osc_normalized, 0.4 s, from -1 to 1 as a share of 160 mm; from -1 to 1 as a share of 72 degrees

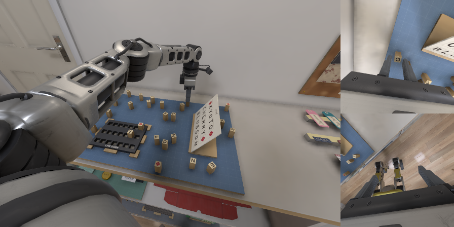R 289 -170 264, 0 0 -100, 0 -100 0, 110. L 608 319 65, 0 0 -100, -86 -51 0, 30. Base. Head 37 40. Camera 108 51 431, 61 46 -65, 60 -80 0

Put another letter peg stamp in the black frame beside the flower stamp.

[0.000, 0.000, 0.000, 0.000, 0.000, 0.000, -1.00, -0.003, -0.003, -0.099, 0.000, 0.000, 0.000, 0.46, 0.000, 0.000, 0.000, 0.000, 0.000]
